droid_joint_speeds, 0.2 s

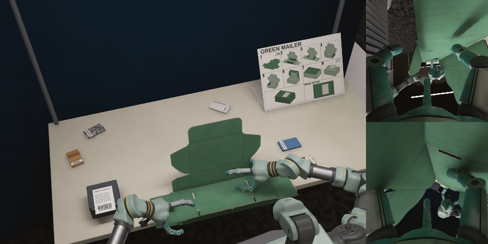R joints 55 52 -66 111 -122 37 79, 562 -118 56, 53 69 -49, -81 58 -5, 94, tips 0 -56 147, 46 26 147, -49 28 146. L joints 50 50 -48 102 -99 82 38, 477 149 50, 2 -76 -65, 92 27 -29, 110, tips 0 63 147, 55 -32 146, -55 -31 147. Torso joints 255. Base. Camera -369 395 1409, 67 -22 -70, -35 -94 -4

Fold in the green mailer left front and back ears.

[0.00, -0.01, 0.00, -0.01, 0.00, 0.00, 0.00, 0.18, 0.000, 0.000, 0.000, 0.005, 0.004, -0.005, 0.000, 0.000, 0.000, 0.04, -0.15, -0.06, 0.08, -0.14, -0.07, 0.25, 0.22, 0.000, 0.000, 0.000, 0.000, 0.000, 0.000, 0.000, 0.000, 0.000, 0.000, 0.000, 0.000, 0.00]
